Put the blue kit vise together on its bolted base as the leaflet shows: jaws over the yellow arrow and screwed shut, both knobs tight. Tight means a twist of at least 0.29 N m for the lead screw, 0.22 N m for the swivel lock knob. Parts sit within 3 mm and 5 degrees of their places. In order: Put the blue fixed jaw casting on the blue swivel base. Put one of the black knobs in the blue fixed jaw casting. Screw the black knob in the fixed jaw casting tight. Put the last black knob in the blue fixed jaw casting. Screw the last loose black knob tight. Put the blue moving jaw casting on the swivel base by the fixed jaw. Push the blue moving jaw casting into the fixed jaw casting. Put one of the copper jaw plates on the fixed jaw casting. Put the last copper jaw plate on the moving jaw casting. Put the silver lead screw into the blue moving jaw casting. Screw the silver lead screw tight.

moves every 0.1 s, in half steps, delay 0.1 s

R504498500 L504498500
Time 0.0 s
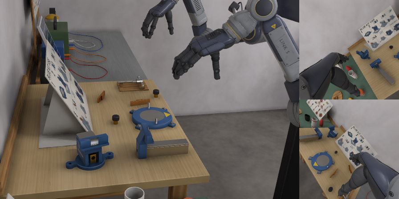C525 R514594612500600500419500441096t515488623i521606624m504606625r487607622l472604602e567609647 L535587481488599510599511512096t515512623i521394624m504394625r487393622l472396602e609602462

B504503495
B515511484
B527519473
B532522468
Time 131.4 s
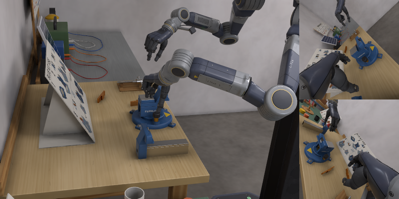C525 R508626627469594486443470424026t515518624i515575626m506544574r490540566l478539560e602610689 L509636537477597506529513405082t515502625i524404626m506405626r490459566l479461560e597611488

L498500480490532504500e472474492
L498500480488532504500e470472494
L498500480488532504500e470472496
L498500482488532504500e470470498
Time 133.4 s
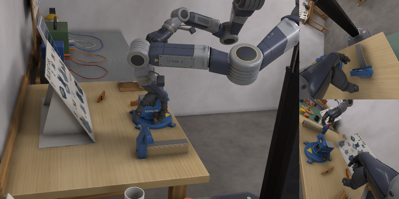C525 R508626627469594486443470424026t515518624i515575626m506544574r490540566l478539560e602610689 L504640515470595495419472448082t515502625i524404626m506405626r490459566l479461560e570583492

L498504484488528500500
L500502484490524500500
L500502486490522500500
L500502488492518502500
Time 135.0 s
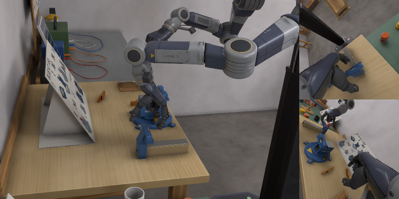C525 R508626627469594486443470424026t515518624i515575626m506544574r490540566l478539560e602610689 L502641510467594492408466480082t515502625i524404626m506405626r490459566l479461560e566579495

hold
L502512502t500496500i500503500m500504500
L502526502500502500500i500504500m500505500
L504532502t500496500i500504500
L504532502t500496500i500504500m500505500
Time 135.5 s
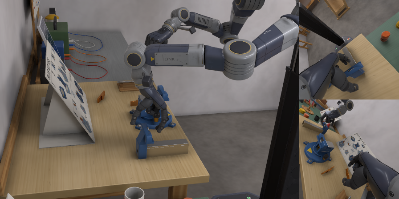C525 R508626627469594486443470424026t515518624i515575626m506544574r490540566l478539560e602610689 L502645510467594493408467480075t515498625i524408626m506409626r490459566l479461560e566581496

L502530500500500502500t500496500i500504500m500505500
L504526498t500496500i500504500m500505500
L504520498t500496500i500504500m500505500
L502516500t500496500i500504500m500505500
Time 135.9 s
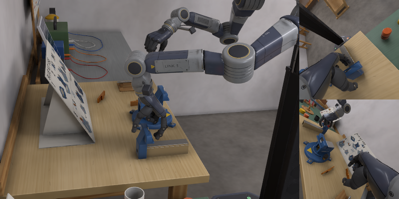C525 R508626627469594486443470424026t515518624i515575626m506544574r490540566l478539560e602610689 L503651510467594493408466480066t515494625i524412626m506414626r490459566l479461560e567584497

L502510500t500496500i500504500m500505500
Lt500496500i500504500m500505500
L504500500t500496500i500504500m500505500
Lt500496500i500505500m500505500
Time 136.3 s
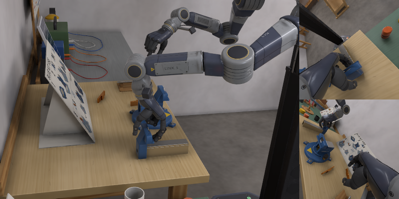C525 R508626627469594486443470424026t515518624i515575626m506544574r490540566l478539560e602610689 L502653510467594493408466480056t515489625i523417626m506421626r490459566l479461560e567585498

Lt500496500i500505500m500506500
L502500498t500496500i500505500m500505500
Lt500496500i500505500m500506500
Lt500496500i500505500m500506500
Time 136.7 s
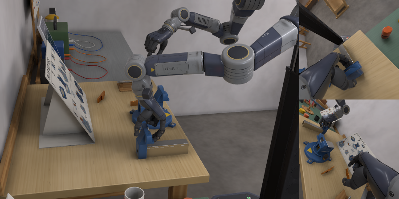C525 R508626627469594486443470424026t515518624i515575626m506544574r490540566l478539560e602610689 L502653510467594493408466480044t515485625i523423626m506427626r490459566l479461560e567585498

Lt500495500i500506500m500506500
Lt500495500i500506500m500501500
Lt500495500i500506500m500500499
Lt500495500i500503500
